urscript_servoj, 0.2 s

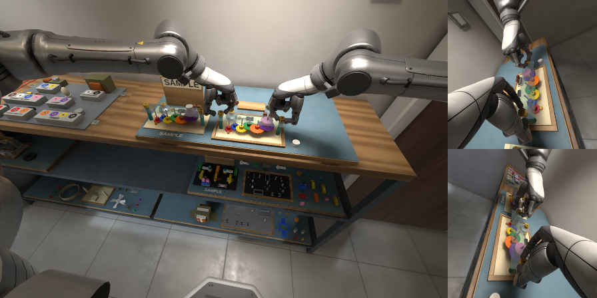R joints 85 63 -74 120 90 -51 14, 597 -89 945, -1 -2 -100, 44 90 -2, 4, tips 17 36 122, 18 65 123, 7 47 72, -10 44 64. L joints 86 65 -75 120 92 -49 12, 598 102 947, -1 2 -100, -44 90 2, 12, tips 16 -31 122, 18 -71 123, 7 -47 74, -11 -44 66. Torso joints 598. Base. Camera 133 13 1296, 67 11 -74, 16 -99 0
servoj([1.4780, 1.1016, -1.2888, 2.0938, 1.5641, -0.8876, 0.2391]) # right
rq_move(246) # right
set_thumb([0.017, 0.036, 0.122]) # right
set_index([0.018, 0.065, 0.123]) # right
set_middle([0.007, 0.047, 0.072]) # right
set_ring([-0.010, 0.044, 0.064]) # right
servoj([1.5005, 1.1331, -1.3172, 2.0932, 1.6004, -0.8638, 0.2013]) # left
rq_move(226) # left
set_thumb([0.016, -0.031, 0.122]) # left
set_index([0.018, -0.071, 0.123]) # left
set_middle([0.007, -0.047, 0.074]) # left
set_ring([-0.011, -0.044, 0.066]) # left
set_torso([0.598])
set_base([0.000, 0.000, 0.0000])

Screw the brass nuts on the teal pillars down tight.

servoj([1.4437, 1.0942, -1.3092, 2.2249, 1.1354, -1.0319, 0.9362]) # right
rq_move(255) # right
set_thumb([0.018, 0.044, 0.119]) # right
set_index([0.020, 0.058, 0.120]) # right
set_middle([0.007, 0.047, 0.069]) # right
set_ring([-0.010, 0.045, 0.061]) # right
servoj([1.4182, 1.1136, -1.2744, 2.2215, 1.1644, -1.0365, 0.8849]) # left
rq_move(240) # left
set_thumb([0.017, -0.036, 0.122]) # left
set_index([0.019, -0.067, 0.123]) # left
set_middle([0.007, -0.047, 0.081]) # left
set_ring([-0.011, -0.043, 0.071]) # left
set_torso([0.599])
set_base([0.000, 0.000, -0.0002])
